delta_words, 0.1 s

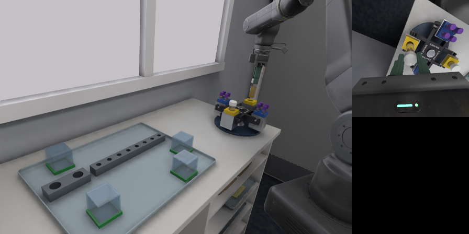R 376 244 984, 0 100 0, -20 0 -98, 28. Base. Camera 1264, 3 42 91, 100 -8 0

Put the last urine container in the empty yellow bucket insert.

R down 10 away 1 tipaway 0 close 5 B500500500
